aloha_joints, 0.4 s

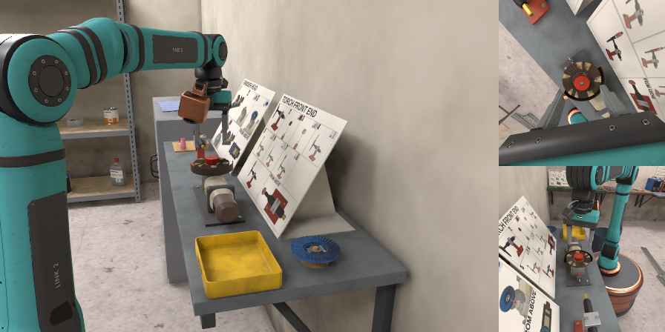R joints -59 -1 94 0 87 165, 371 504 176, 0 0 -100, 96 -29 0, 66. Camera 316 -581 445, 14 94 -31, 99 -15 0
[-1.021, -0.011, 1.634, -0.005, 1.517, 2.883, 0.60]

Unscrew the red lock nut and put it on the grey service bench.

[-1.020, -0.013, 1.648, -0.001, 1.500, 2.934, 0.60]
